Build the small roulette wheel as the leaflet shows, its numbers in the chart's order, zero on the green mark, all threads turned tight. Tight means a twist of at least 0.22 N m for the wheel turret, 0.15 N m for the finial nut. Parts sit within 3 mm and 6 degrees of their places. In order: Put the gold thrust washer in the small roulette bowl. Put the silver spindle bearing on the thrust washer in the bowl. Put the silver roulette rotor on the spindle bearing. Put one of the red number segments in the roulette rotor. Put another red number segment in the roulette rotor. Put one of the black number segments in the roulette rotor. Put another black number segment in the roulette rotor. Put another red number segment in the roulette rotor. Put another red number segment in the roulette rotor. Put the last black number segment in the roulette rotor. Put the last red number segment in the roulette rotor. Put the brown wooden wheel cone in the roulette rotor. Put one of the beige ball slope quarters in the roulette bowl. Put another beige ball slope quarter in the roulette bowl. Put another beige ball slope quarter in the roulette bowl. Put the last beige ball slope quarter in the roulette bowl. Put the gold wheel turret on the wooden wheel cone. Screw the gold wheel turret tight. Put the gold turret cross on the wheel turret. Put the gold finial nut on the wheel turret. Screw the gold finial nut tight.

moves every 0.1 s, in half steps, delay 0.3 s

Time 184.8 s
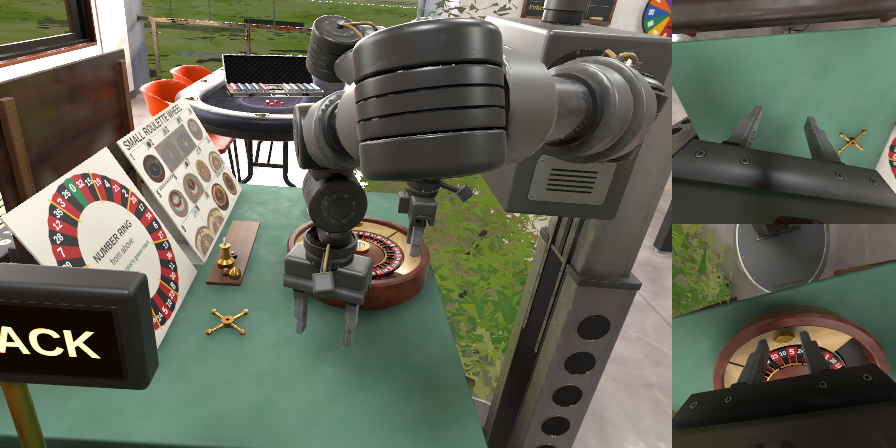C526 R550622471500600500498500400044e502527496 L504613384500600500405500530060e517518331

R451490572
R438496589e482488643
R432502600
R427504608
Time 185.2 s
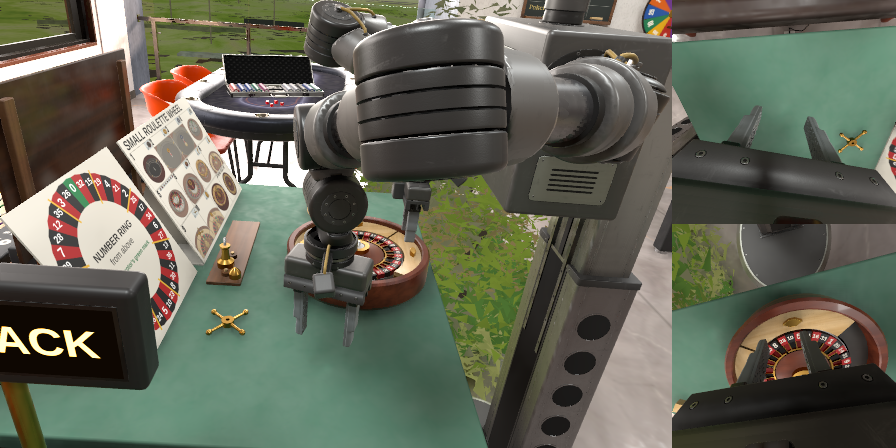C526 R546617476500600500498500400044e500521505 L504613384500600500405500530060e517518331

R427506608
R427508608
R425508608
R425508608e563500647
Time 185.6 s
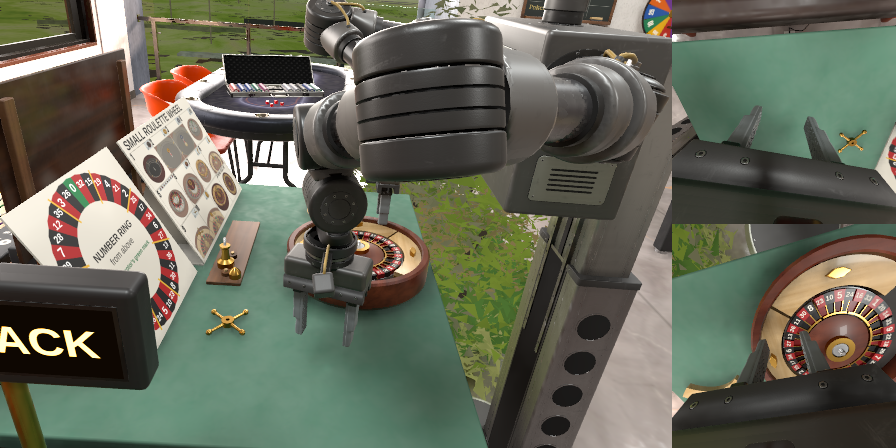C526 R534617493500600500498500400044e498520537 L504613384500600500405500530060e517518331

R426506607e565494623
R425506608e567496607
R428506606e563502588
R434508596500498500500e553502568
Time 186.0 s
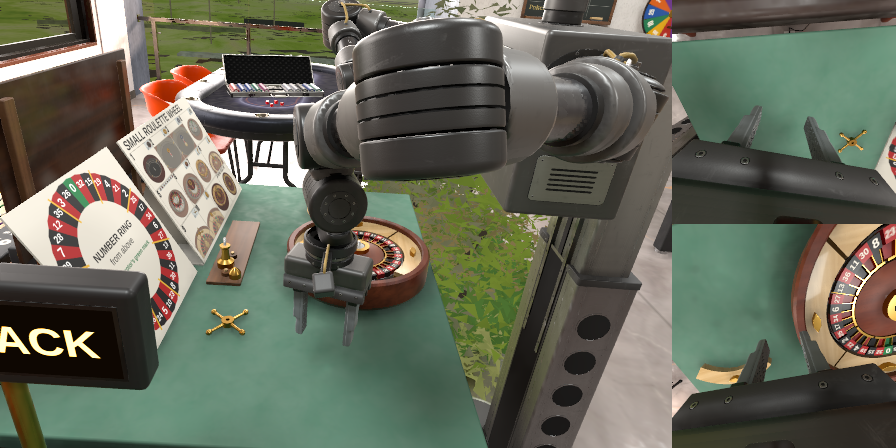C526 R518618517500600500498500400044e508521569 L504613384500600500405500530060e517518331

R442506583
R451502569
R462504554
R474508536
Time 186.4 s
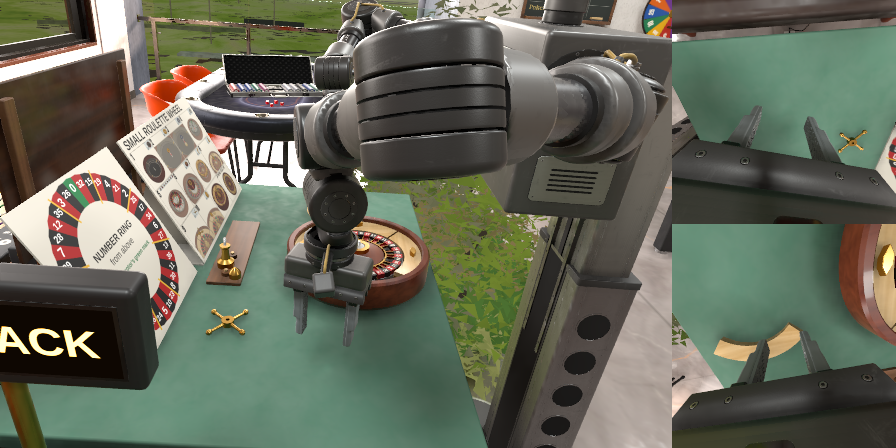C526 R505620535500600500497500400044e520521588 L504613384500600500405500530060e517518331

R485514523
R493516510
R497514502
hold
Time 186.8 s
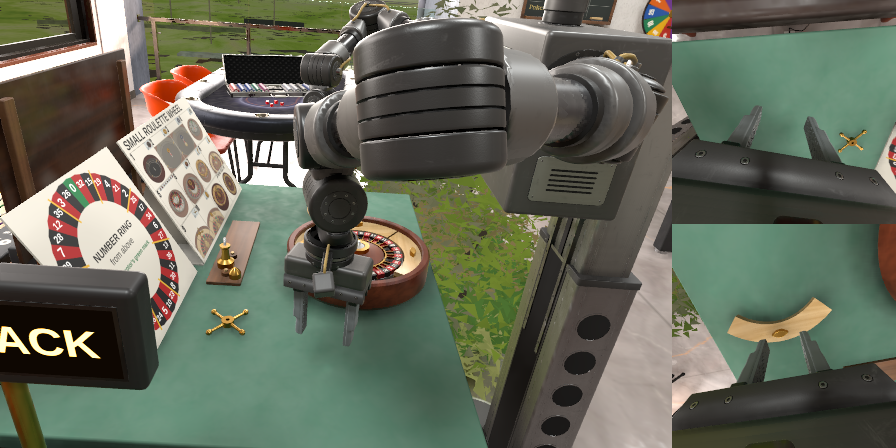C526 R496621549500600500498500400044e525522593 L504613384500600500405500530060e517518331

hold
hold
R500506500
R500514500
